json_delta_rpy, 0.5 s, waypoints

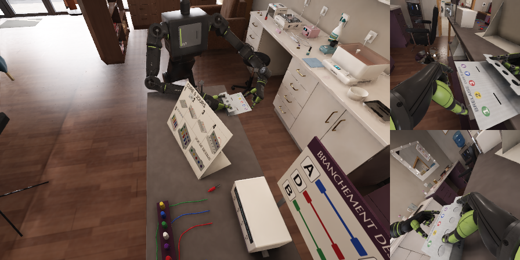R 540 63 44, 16 97 -20, 99 -17 -1, 67, tips 16 -8 123, 15 104 124, 6 44 74, -10 40 66, -22 39 59. L 568 225 7, -11 -66 -74, -99 16 0, 72, tips 15 12 123, 16 -106 123, 6 -44 74, -10 -40 66, -21 -39 60. Base. Camera 1287 -508 842, -59 27 -76, 42 91 0

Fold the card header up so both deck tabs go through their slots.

{"right": {"position": {"x": 0.4, "y": -0.2, "z": -0.5}, "rotation": {"roll": 0.0, "pitch": 0.0, "yaw": -0.1}, "grip": 0.69, "thumb": {"thumb_x": -1.9, "thumb_y": 0.7, "thumb_z": -0.5}, "index": {"index_x": -0.6, "index_y": 3.0, "index_z": -1.6}, "middle": {"middle_x": 0.0, "middle_y": -0.4, "middle_z": -0.7}, "ring": {"ring_x": 0.0, "ring_y": -0.1, "ring_z": 0.0}, "little": {"little_x": 0.0, "little_y": 0.1, "little_z": 0.0}}, "left": {"position": {"x": 5.0, "y": -11.8, "z": -5.7}, "rotation": {"roll": -0.1, "pitch": 0.1, "yaw": -1.7}, "grip": 0.74, "thumb": {"thumb_x": 0.0, "thumb_y": 0.4, "thumb_z": 1.0}, "index": {"index_x": -0.4, "index_y": -0.8, "index_z": 0.0}, "middle": {"middle_x": 0.0, "middle_y": 0.1, "middle_z": 0.0}, "little": {"little_x": 0.2, "little_y": 0.0, "little_z": 0.1}}, "base": {"forward": 0.1, "left": -0.1, "turn_left": 0.0}}
